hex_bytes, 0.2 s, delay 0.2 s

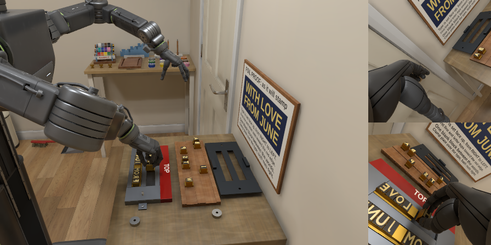R -108 501 669, 0 100 0, 99 0 10, 15, tips 13 24 104, 20 52 105, 6 51 105, -9 36 47, -19 35 43. L -42 342 1031, 0 100 0, -99 0 16, 81, tips 13 10 103, 18 -89 104, 3 -90 105, -11 -90 102, -24 -88 86. Base. Camera 555, 0 47 88, 100 0 0

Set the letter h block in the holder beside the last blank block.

7FF808846800800800FE4800800800800800800800800800800800800800800800800800800800800800000800800800800800800800800800800800800800800800800800800
